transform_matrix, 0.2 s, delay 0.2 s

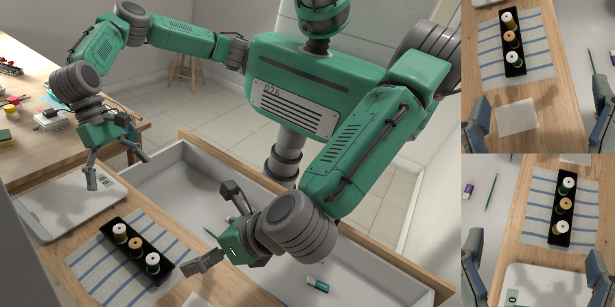R 610 -149 284, -1 57 -82, 100 1 0, 116. L 608 113 281, 1 -61 -79, -100 -1 0, 116. Base. Camera 872 285 737, -68 -42 -60, -61 78 14
right matrix: -0.009 1.000 -0.007 0.610 0.821 0.011 0.571 -0.149 0.571 0.000 -0.821 0.284; gripper: 0.116
left matrix: 0.005 -1.000 0.007 0.608 -0.795 -0.008 -0.607 0.113 0.607 -0.003 -0.795 0.281; gripper: 0.116
base: 0.000 0.000 0.000

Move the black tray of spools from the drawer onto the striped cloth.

done
